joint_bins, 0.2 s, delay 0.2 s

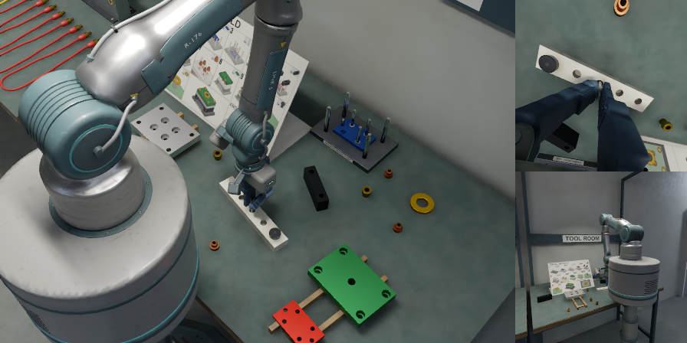R joints 5 65 130 0 -15 -5, 359 -27 56, 0 0 -100, 0 100 0, 6. Torso joints 438. Base. Camera -175 -593 1156, 43 44 -79, 71 -70 0

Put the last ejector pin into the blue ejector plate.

129 116 134 128 134 127 1 128 128 128 128
